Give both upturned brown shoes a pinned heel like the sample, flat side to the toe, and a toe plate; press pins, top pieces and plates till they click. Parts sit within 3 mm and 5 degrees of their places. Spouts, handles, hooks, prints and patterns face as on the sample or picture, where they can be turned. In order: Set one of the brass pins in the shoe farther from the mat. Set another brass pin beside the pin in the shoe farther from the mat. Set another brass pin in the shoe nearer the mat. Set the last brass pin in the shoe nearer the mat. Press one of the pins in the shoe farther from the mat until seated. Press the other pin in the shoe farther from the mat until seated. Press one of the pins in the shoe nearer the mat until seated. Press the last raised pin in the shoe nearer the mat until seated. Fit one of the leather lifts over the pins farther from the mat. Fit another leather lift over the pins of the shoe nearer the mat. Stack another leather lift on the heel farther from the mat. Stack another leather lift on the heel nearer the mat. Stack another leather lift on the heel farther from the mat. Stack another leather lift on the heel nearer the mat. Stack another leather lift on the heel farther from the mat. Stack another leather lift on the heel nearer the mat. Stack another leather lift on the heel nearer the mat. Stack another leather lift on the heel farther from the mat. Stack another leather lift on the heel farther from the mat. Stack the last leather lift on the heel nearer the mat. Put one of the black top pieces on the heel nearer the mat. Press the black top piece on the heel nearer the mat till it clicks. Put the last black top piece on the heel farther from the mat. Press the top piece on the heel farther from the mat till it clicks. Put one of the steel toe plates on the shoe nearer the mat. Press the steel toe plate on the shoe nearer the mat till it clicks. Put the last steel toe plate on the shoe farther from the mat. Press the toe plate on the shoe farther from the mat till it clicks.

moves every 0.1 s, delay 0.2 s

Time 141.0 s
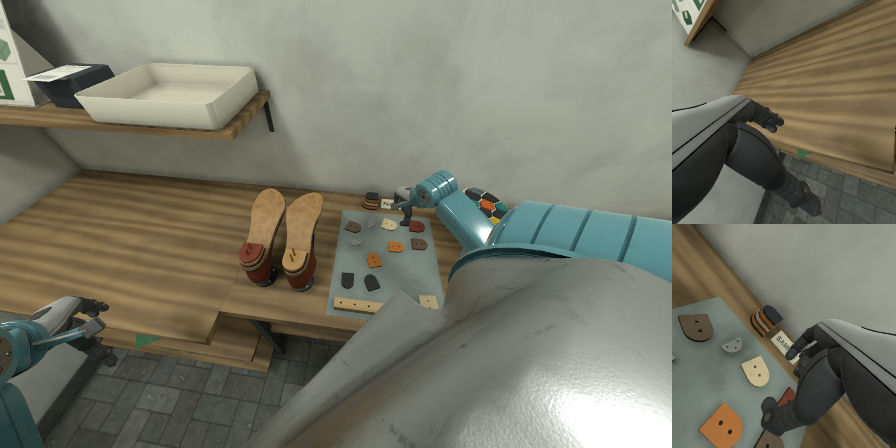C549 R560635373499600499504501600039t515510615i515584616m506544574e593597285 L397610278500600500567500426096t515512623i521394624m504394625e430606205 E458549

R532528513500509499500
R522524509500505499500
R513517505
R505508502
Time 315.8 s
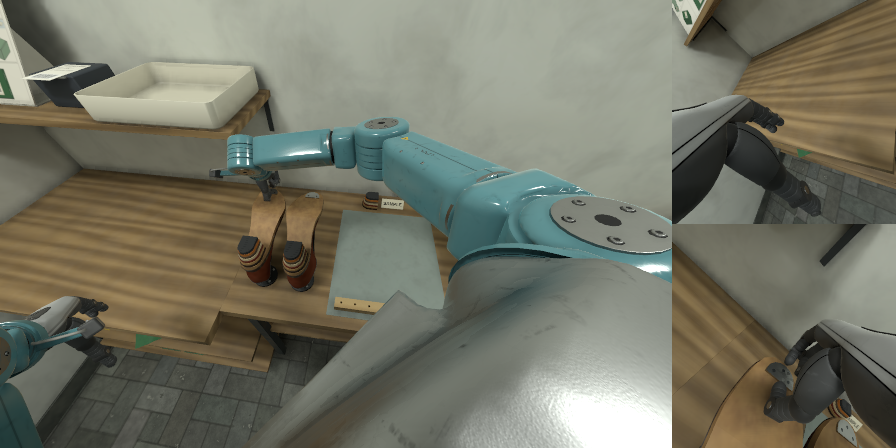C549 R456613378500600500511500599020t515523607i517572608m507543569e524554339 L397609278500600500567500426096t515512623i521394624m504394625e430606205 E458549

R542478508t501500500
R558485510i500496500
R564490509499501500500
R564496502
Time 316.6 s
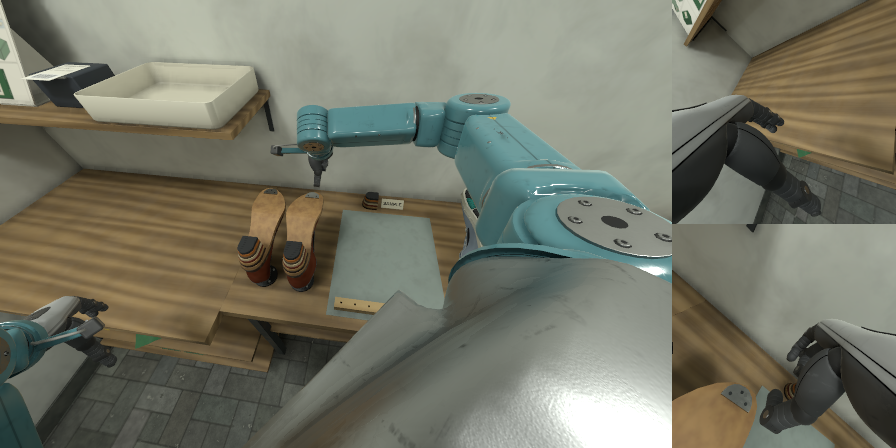C549 R496601380500600500512500599029t516516607i516577608m506544574e562546343 L397609278500600500567500426096t515512623i521394624m504394625e430606205 E458549

R544513477
R534511480
R525508485
R514505492
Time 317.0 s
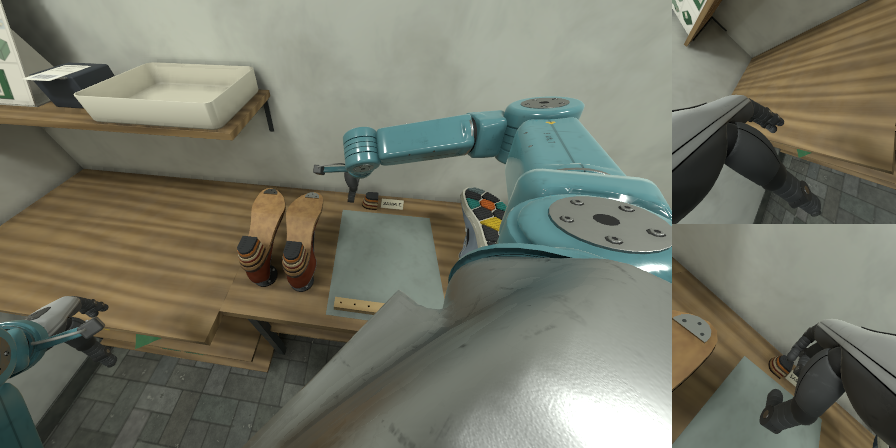C549 R517607370499600501513500599029t516516607i516577608m506544574e584544336 L397609278500600500567500426096t515512623i521394624m504394625e430606205 E458549

hold
hold
R500500500
R500500500
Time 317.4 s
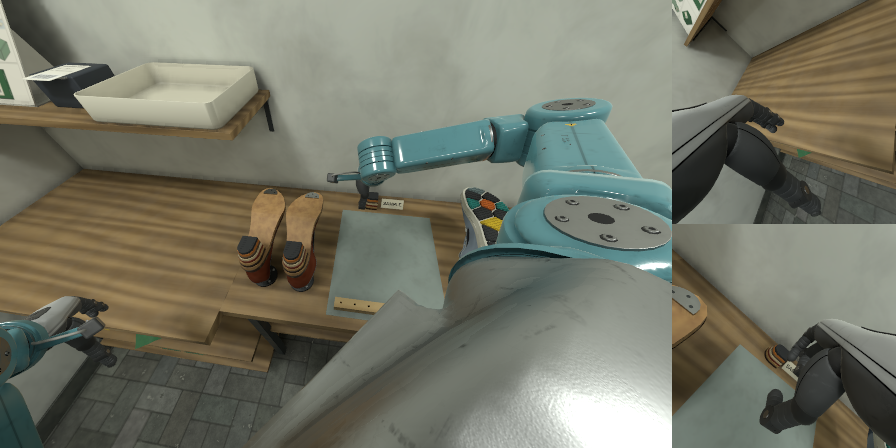C549 R522608366500600500513500599029t516516607i516577608m506544574e591543332 L397609278500600500567500426096t515512623i521394624m504394625e430606205 E458549

hold
hold
hold
hold
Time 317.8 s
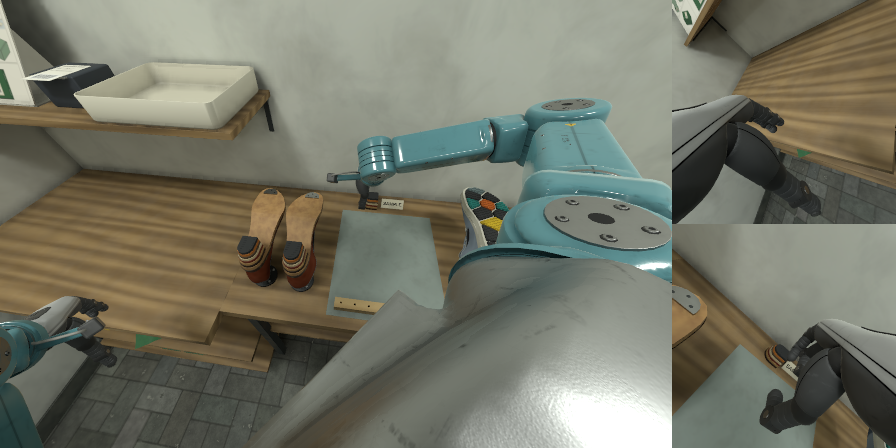C549 R522608366500600500513500599029t516516607i516577608m506544574e590543332 L397609278500600500567500426096t515512623i521394624m504394625e430606205 E458549

hold
hold
hold
hold
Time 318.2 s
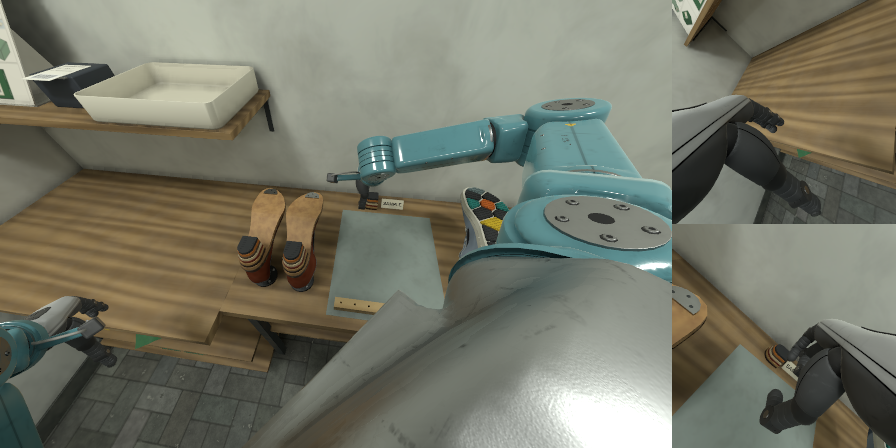C549 R522608366500600500513500599029t516516607i516577608m506544574e590543332 L397609278500600500567500426096t515512623i521394624m504394625e430606205 E458549

done
